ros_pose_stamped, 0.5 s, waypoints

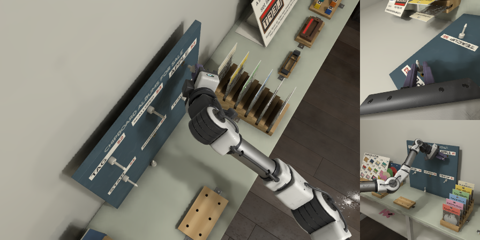R 1010 -210 390, 64 -60 -49, -9 57 -82, 16. Base. Camera 736 147 1162, 26 -27 -93, -73 -68 0
pose: {position: {x: 1.0100, y: -0.2104, z: 0.3899}, orientation: {x: -0.198, y: 0.839, z: -0.422, w: 0.282}}
gripper: {position: 0.0164}
base: {forward: 0.0000, left: 0.0000, turn_left: 0.000}

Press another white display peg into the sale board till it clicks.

pose: {position: {x: 1.0199, y: -0.2078, z: 0.3896}, orientation: {x: -0.201, y: 0.838, z: -0.418, w: 0.288}}
gripper: {position: 0.0004}
base: {forward: -0.0001, left: 0.0000, turn_left: 0.000}
